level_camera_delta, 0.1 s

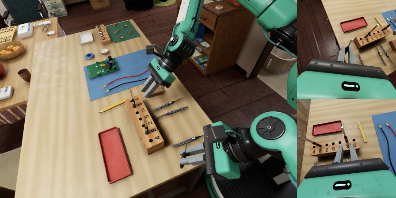R -47 460 423, -64 71 -29, -40 1 92, 21. L 63 423 152, -70 71 10, 15 1 99, 11. Camera 583, -6 77 64, 100 8 0

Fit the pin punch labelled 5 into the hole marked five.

R499500500500500500500 L500500500500500500489
